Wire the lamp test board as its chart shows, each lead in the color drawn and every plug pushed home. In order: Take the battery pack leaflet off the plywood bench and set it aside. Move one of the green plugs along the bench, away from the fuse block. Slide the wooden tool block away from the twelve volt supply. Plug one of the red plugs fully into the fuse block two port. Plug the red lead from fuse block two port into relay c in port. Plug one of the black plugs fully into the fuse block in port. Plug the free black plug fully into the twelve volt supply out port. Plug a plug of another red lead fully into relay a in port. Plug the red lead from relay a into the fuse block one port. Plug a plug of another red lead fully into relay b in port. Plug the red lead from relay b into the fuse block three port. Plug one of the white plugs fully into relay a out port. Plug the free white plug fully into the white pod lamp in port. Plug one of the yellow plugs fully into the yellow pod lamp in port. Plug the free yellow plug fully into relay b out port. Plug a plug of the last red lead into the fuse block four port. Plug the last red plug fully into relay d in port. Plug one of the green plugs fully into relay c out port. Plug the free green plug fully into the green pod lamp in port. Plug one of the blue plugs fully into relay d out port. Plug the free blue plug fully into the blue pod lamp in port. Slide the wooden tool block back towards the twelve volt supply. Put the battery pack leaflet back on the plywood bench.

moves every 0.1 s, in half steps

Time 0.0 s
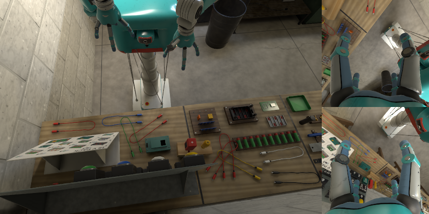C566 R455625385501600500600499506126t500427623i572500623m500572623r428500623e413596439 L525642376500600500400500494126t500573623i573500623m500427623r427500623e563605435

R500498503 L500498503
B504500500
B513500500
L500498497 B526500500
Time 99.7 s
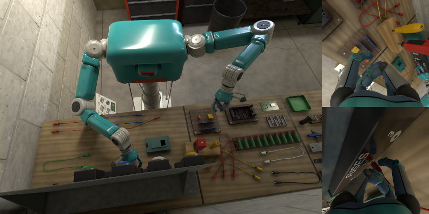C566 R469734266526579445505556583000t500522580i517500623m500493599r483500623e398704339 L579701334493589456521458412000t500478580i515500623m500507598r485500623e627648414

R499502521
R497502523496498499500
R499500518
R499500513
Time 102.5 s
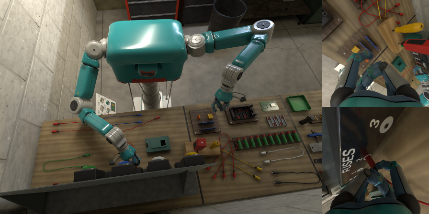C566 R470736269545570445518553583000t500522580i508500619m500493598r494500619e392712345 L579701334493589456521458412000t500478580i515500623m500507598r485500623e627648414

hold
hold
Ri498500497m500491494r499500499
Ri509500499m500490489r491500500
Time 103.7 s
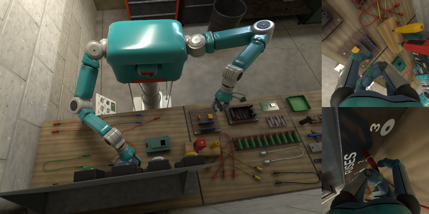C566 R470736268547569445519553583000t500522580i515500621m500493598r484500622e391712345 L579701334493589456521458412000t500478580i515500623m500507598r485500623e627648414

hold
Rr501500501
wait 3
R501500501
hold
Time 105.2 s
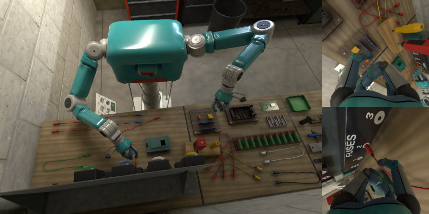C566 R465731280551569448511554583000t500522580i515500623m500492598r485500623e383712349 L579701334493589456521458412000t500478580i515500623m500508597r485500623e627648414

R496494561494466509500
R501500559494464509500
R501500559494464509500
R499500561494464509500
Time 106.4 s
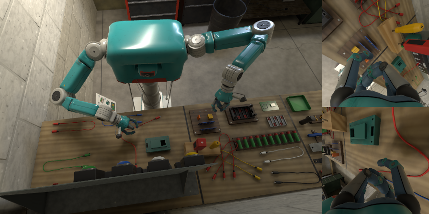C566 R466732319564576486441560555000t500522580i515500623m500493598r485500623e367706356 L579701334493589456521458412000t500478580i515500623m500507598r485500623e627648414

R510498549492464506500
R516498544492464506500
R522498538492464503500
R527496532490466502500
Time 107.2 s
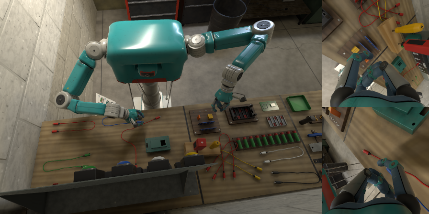C566 R477732333563577509422562508000t500522580i515500623m500492598r485500623e375706350 L579701334493589456521458412000t500478580i515500623m500508597r485500623e627648414

R533496524489466500500
R531498525490464502500
R533496526492464500500
R534498525490466499500
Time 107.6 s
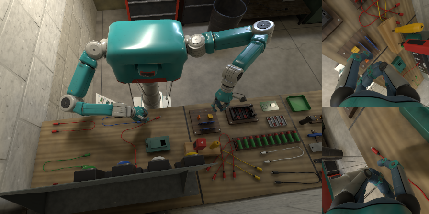C566 R483732338559579518422562486000t500522580i515500623m500493598r485500623e382705345 L579701334493589456521458412000t500478580i515500623m500507598r485500623e627648414

R534504522490468499500
R530528512493476501500
R527550501496486501500
R518548496
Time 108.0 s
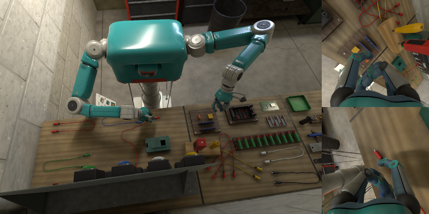C566 R490739341555580524426560469000t500522580i515500623m500493598r485500623e390708343 L579701334493589456521458412000t500478580i515500623m500508597r485500623e627648414

R510532496
R504516499
R503506500
hold
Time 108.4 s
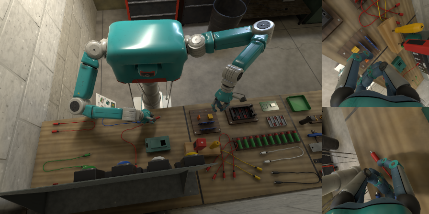C566 R491743340555580524426560469000t500522580i515500623m500493598r485500623e392710344 L579701334493589456521458412000t500478580i515500623m500507598r485500623e627648414

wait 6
R499496501
hold
hold
hold
hold
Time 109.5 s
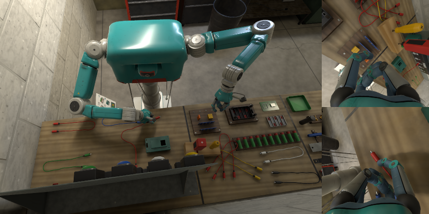C566 R491743340555580524426560469000t500522580i515500623m500493598r485500623e391710344 L579701334493589456521458412000t500478580i515500623m500507598r485500623e627648414

hold
R504500501500498500500
R507504501
R507506501500498500500
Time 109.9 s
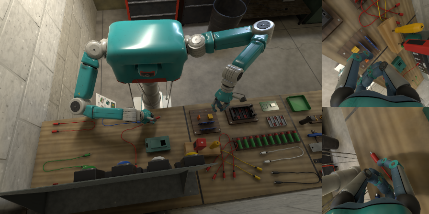C566 R492743340555580524427560468000t500522580i515500623m500493598r485500623e392710344 L579701334493589456521458412000t500478580i515500623m500508598r485500623e627648414

R506506503
R507504504499498499500
R509504503
R507506501500498500500
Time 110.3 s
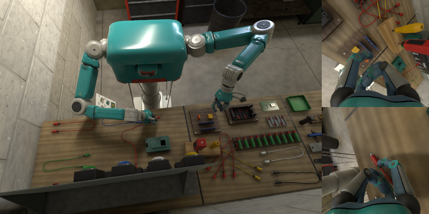C566 R493745340555580525427561467000t500522580i515500623m500492598r485500623e394711344 L579701334493589456521458412000t500478580i515500623m500508597r485500623e627648414

R507506501
R509506503
R509504503500498500500
R506506503
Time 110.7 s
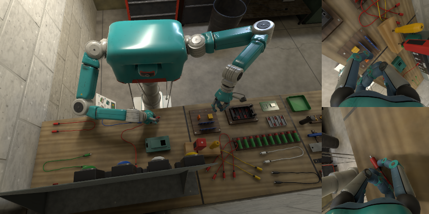C566 R495746340555580526428561467000t500522580i515500623m500493598r485500623e396712344 L579701334493589456521458412000t500478580i515500623m500507598r485500623e627648414

R504506501
R501508501
R501508501
R501508501
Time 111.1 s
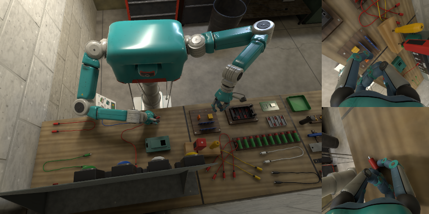C566 R496749340555580526428561466000t500522580i515500623m500493598r485500623e396713344 L579701334493589456521458412000t500478580i515500623m500508597r485500623e627648414

R499498501
hold
R501498501i500500501r499500500
R501498501
hold
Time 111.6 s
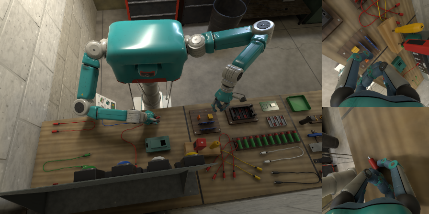C566 R496748340555580526428561466000t500522580i514500623m500493598r485500623e396713344 L579701334493589456521458412000t500478580i515500623m500507598r485500623e627648414

hold
Ri501500501r504500500
Ri498500500r515500494
Ri484500493r515500494
Rr515500493
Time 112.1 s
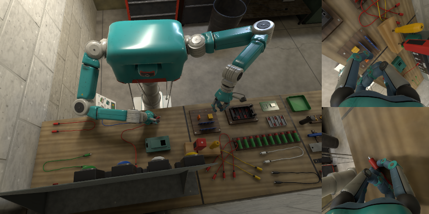C566 R496748340555580526428561466000t500522580i513500624m500493598r491500622e396713344 L579701334493589456521458412000t500478580i515500623m500508597r485500623e627648414

Rr516500491
Rr517500489
hold
Ri485500492r516500490
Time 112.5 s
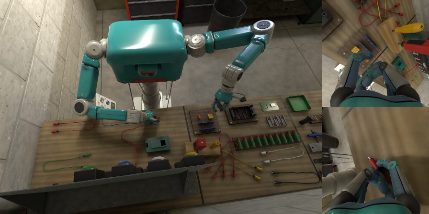C566 R495748340555580526428561466000t500522580i513500624m500493598r492500621e396713344 L579701334493589456521458412000t500478580i515500623m500507598r485500623e627648414

hold
hold
R501476501
R500454500500502500500
R494444497500512500500
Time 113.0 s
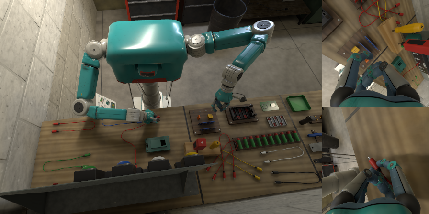C566 R496745340555580526428561466000t500522580i513500624m500493598r492500621e396711343 L579701334493589456521458412000t500478580i515500623m500508598r485500623e627648414

R491444494503524500500
R489452492503532500500
R487460490504536501500
R487466490506536500500
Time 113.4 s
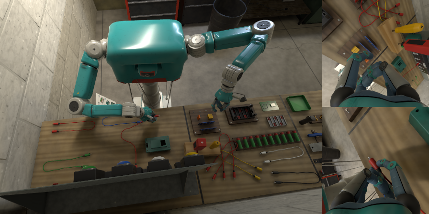C566 R493734338559579515422561485000t500522580i513500624m500492598r492500621e392707342 L579701334493589456521458412000t500478580i515500623m500508598r485500623e627648414

R487466490504536499500
R486468492503536500500
R489466492504536501500
R489466492506536500500
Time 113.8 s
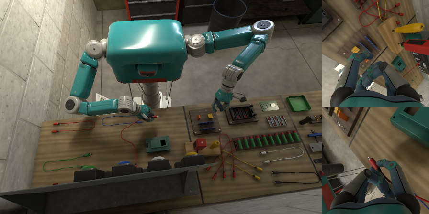C566 R491727336561579501421561508000t500522580i513500624m500493598r492500621e389705342 L579701334493589456521458412000t500478580i515500623m500508598r485500623e627648414

R487468490506536500500
R487468487506536500500
R486470486503536500500
R486472483503536500500
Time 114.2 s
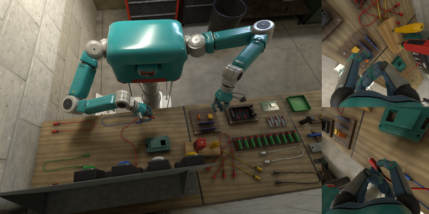C566 R488721333560579488426560530000t500522580i513500624m500493598r492500621e387702342 L579701334493589456521458412000t500478580i515500623m500508597r485500623e627648414

R484474482504538499500
R484476479503536497500
R484478476503536497500
R484480473503536497500
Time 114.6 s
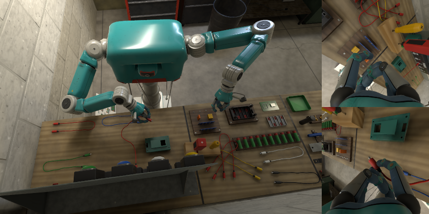C566 R485717328557579476437560548000t500522580i513500624m500493598r492500621e387701341 L579701334493589456521458412000t500478580i515500623m500507598r485500623e627648414

R483480472503536497500
R481480473501536496500
R481482473501536496500
R484482473504536496500
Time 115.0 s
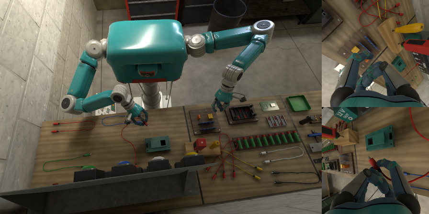C566 R480713321549578461456561566000t500522580i513500624m500493598r492500621e387700341 L579701334493589456521458412000t500478580i515500623m500508598r485500623e627648414

R486480472504536496500
R483480472503536497500
R481482473503536497500
R483480472503536497500
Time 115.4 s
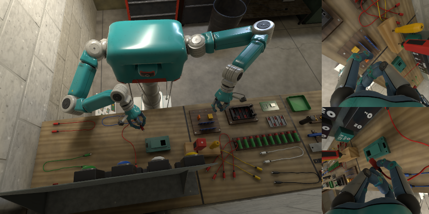C566 R477710315541578453475560576000t500522580i513500624m500492598r493500621e389698339 L579701334493589456521458412000t500478580i515500623m500508598r485500623e627648414

R483480472503536497500r514500491
R484480470501536496500
R484482465501536496500
R489486442503530497500
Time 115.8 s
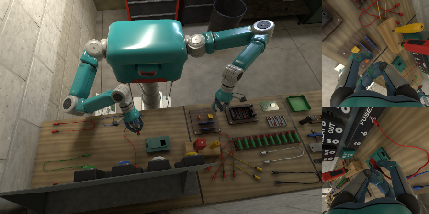C566 R472706307528578444501558581000t500522580i513500624m500493598r493500621e392696338 L579701334493589456521458412000t500478580i515500623m500508598r485500623e627648414

R495492417501522499500
R502498404500512500500
R506504400
R509502411
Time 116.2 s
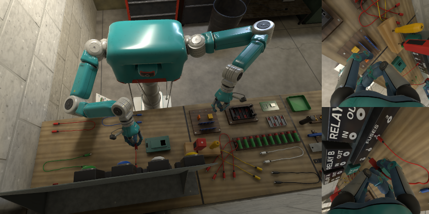C566 R472706287522579442510557582000t500522580i513500624m500493598r493500621e397693336 L579701334493589456521458412000t500478580i515500623m500508597r485500623e627648414

R508498426
R506496448
R504498467
R503498486
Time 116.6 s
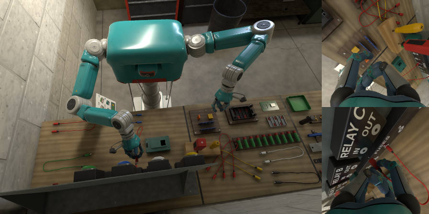C566 R474706275522579442510557582000t500522580i513500624m500493598r493500621e401690334 L579701334493589456521458412000t500478580i515500623m500507598r485500623e627648414

R503496494
R501496499
hold
hold
